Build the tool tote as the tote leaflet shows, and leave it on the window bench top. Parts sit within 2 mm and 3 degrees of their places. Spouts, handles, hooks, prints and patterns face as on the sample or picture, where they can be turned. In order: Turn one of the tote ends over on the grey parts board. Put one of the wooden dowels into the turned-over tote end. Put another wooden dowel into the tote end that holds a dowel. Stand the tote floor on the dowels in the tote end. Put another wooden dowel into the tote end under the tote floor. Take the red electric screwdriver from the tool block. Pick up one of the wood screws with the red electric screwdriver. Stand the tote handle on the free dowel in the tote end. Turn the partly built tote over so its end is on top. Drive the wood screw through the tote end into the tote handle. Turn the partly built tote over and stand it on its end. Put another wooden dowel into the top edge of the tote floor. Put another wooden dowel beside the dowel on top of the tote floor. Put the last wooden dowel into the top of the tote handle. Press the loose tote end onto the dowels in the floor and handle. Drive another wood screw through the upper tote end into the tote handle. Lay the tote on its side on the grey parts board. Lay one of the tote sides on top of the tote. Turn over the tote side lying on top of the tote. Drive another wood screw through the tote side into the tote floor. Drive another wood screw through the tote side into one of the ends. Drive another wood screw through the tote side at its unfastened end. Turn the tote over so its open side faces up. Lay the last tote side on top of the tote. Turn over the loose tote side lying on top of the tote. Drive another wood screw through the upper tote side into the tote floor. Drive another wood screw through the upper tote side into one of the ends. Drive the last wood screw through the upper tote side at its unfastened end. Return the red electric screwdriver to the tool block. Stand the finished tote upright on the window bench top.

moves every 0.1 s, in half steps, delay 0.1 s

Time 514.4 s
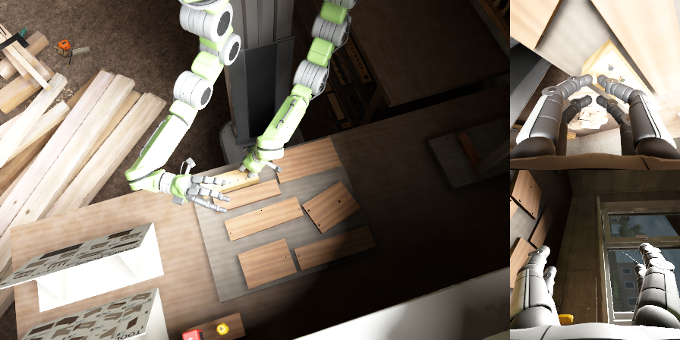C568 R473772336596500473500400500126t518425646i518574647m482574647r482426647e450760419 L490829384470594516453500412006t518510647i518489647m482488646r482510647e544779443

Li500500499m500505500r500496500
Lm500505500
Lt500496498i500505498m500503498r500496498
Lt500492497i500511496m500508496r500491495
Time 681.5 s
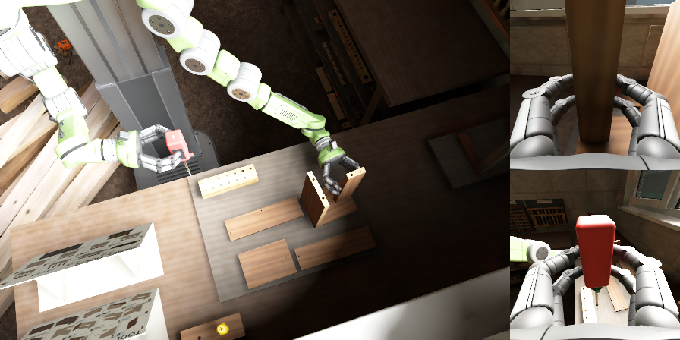C568 R445738359598517511512500401035t518475646i518526646m482527646r482476646e351766408 L573811358539497408408502461053t520534646i518465646m482466646r482534646e490767429

L496538502
L496534502504500504500
L496524502502500502500
L496510502
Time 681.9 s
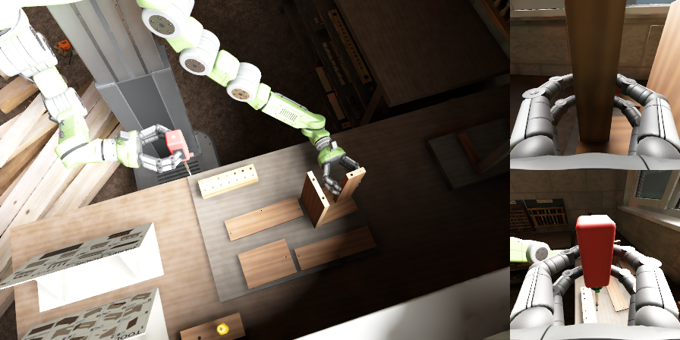C568 R445738358598517511512500401035t518475646i518526646m482527646r482476646e351766408 L573811358539497408408502461053t520534646i518465646m482466646r482534646e490768429

L496492504504500496500
L492472508504502490500
L486448512506504478500
L478430518511506464500
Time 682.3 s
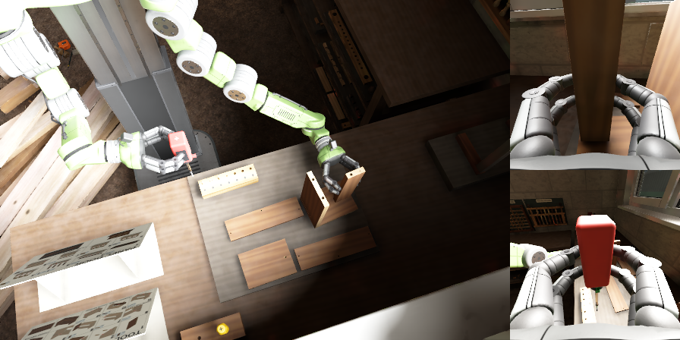C568 R447738358598517511512500401035t518475646i518526646m482527646r482476646e351766408 L572810358538499408408505462053t519533646i518465646m482466646r482534646e484770431

Re500500500 L468424525517510450500e462498517
L461428529521512440500
L461434531521514430500
L459442531521516422500
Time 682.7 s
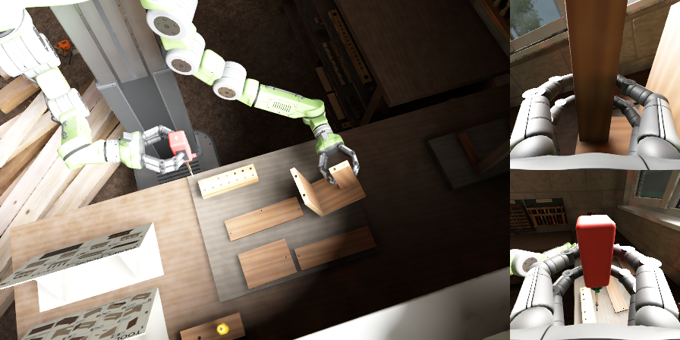C568 R447738358598517511512500401035t518475646i518526646m482527646r482476646e351766408 L568798362533499406412534468053t519534646i518465646m482465646r482534646e475770435

L461448531521516418500
L461456533520516414500
L459464535516518412500
L459474535514520412500
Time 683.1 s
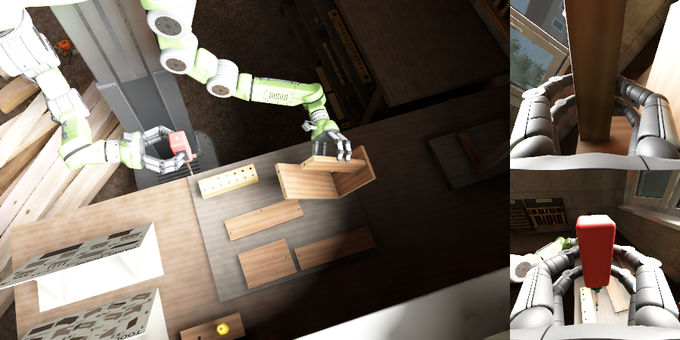C568 R447738358598517511512500401035t518475646i518526646m482527646r482476646e351766408 L558787369521500402450586489053t519534646i518465646m482466646r482534646e470772438

L459484535512518412500
L461492535510518412500
L459504535506520410500
Rt501540477i499448468m499447468r499550466 L461512535502520408500
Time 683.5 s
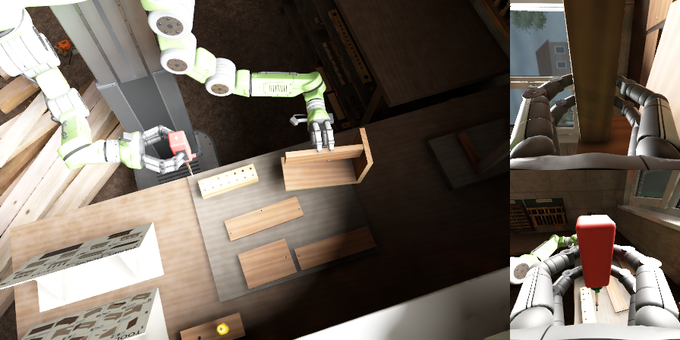C568 R447738358598517511512500401035t518475646i518526646m482527646r482476646e351766408 L550785376508501400510600502053t519533646i518465646m482466646r482535646e468773440

L459524533500520408500
Ri499448468m499447468r499550466 L459530533498520410500
Ri499447468m499447468r499550466 L457538533496518412500
Ri499447468m499447468r499550466 L459544533492518412500
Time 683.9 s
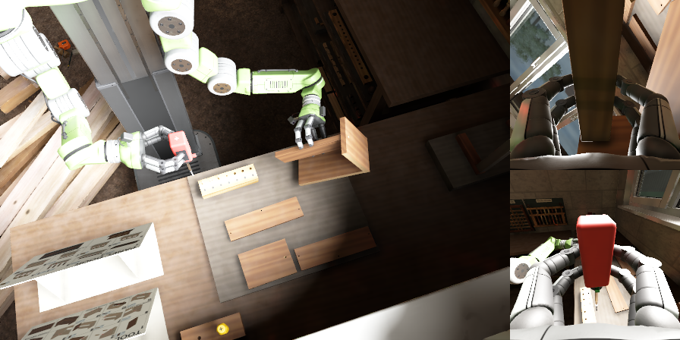C568 R447738358598517511512500401035t519476646i518526646m482527646r482476646e351766408 L541790383494501400567574497053t519533646i518465646m482466646r482535646e469775442

Ri499447468m499447468r499550466 L461548531491518420500
Ri499447468m499447468r499550466 L466548527491516430500
Ri499447468m499447468r499550466 L470544521491512442500
Ri499447468m499447468r499550466 L474540518491510452500
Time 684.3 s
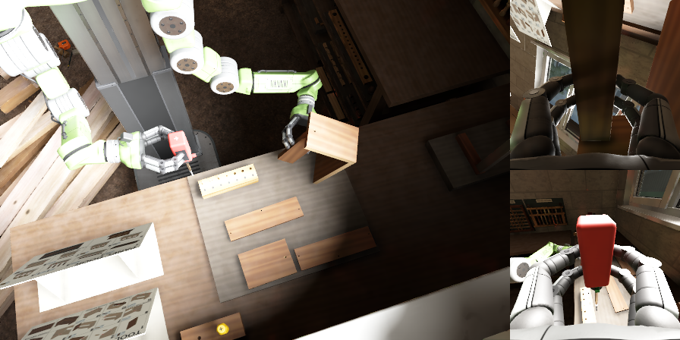C568 R447738358598517511512500401035t519476646i518526646m482527646r482476646e351766408 L534799389484502401594532485053t520533646i518465646m482466646r482535646e471776443

Ri499447468m499447468r499550466 L480534514493508466500
Ri499447468m499447468r499550466 L486528510496504478500
Ri499447468m499447468r499550466 L492522506498502486500
Ri499447468m499447468r499550466 L492520504498502490500
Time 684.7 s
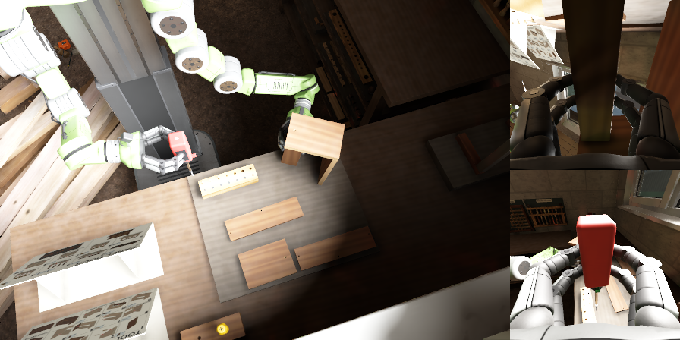C568 R447738358598517511512500401035t519476646i518526646m482527646r482476646e351766408 L530809392478502402597504478053t520533646i518465646m482466646r482535646e473776444

L496512504
L496508502
L498504502
L496504500
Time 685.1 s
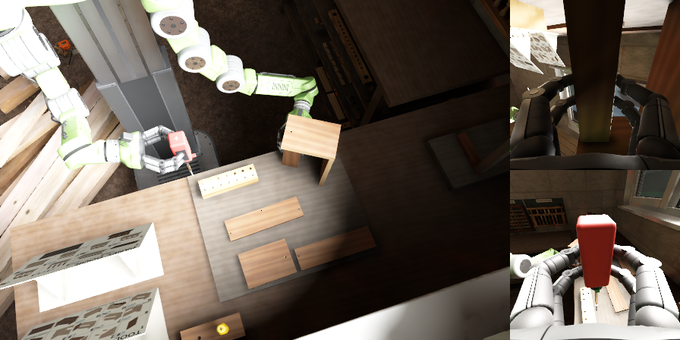C568 R447738358598517511512500401035t519476646i518526646m482527646r482476646e351766408 L529813392477502403597499477053t519533646i518465646m482466646r482534646e475776445

hold
hold
hold
hold
